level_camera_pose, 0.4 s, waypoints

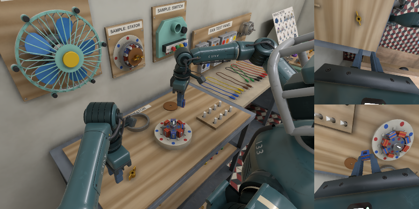R 96 515 723, 1 100 0, -34 0 -94, 21. L -122 484 336, 0 100 0, 68 0 -74, 24. Base. Camera 642, -1 59 81, 100 1 0
R524629431501600500466500406021 L470621334500600500568500426024 B500500500

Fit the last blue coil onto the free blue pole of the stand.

R501632411501600500491500400000
